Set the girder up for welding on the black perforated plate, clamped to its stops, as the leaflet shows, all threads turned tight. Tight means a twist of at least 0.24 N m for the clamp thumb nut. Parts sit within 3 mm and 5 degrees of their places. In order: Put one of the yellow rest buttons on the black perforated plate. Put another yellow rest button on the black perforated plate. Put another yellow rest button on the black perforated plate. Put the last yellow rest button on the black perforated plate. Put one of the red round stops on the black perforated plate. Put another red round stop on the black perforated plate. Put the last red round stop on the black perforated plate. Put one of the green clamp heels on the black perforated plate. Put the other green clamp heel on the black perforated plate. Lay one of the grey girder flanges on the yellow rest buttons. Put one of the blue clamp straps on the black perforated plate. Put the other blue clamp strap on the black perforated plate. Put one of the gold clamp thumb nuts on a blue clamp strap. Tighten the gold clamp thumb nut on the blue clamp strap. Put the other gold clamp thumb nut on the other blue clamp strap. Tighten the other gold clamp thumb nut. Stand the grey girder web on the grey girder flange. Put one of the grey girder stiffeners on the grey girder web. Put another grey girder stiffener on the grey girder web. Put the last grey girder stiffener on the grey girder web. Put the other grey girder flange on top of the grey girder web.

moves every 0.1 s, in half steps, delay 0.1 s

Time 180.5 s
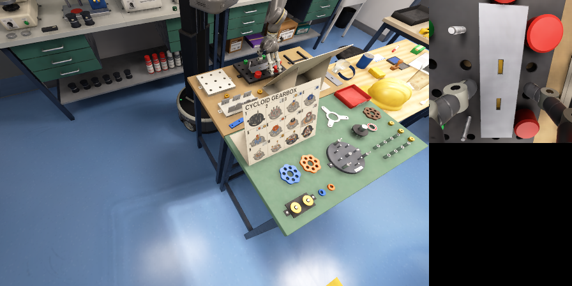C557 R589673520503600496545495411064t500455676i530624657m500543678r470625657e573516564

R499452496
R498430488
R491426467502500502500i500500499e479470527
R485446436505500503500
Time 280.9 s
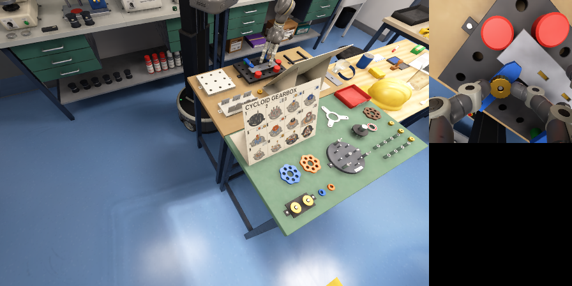C557 R600670539500600500443500418025t500475676i530595676m500523678r470595677e580519592

R500500500
hold
Rt500513496m500479492
Rt500506498m500490497
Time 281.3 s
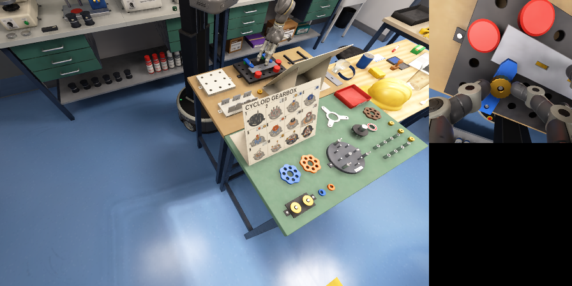C557 R600670539500600500437500422025t500475676i530595676m500523678r470595677e580519592

Rt500499500m500500501
Rt500498500m500501500
Rt500497500m500502500
Rt500497500m500503499
Rt500495500i500510495m500505499r500510495
Ri500517491r500517491
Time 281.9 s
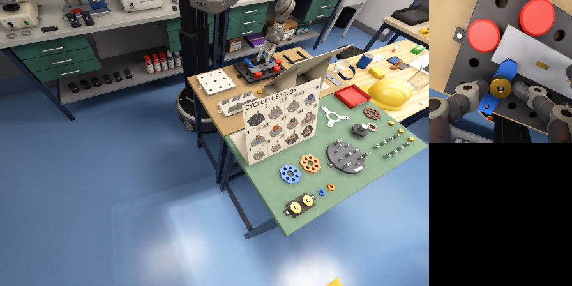C557 R600670540500600500437500422034t500470676i530597675m500528678r470597676e580519592

Rt500498500i500517490m500502500r500522486
Rt500499500i500516489r500518487
Ri500513490
R500502500i500510492r500507494
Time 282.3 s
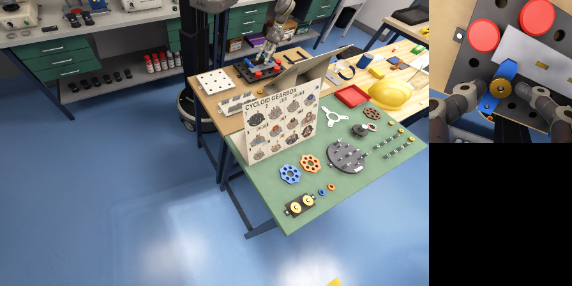C557 R600670540500600500437500422039t500468676i530618662m500530678r470620661e580519592

R500504500i500506495r500504496
R500504500
Rr500502499
hold
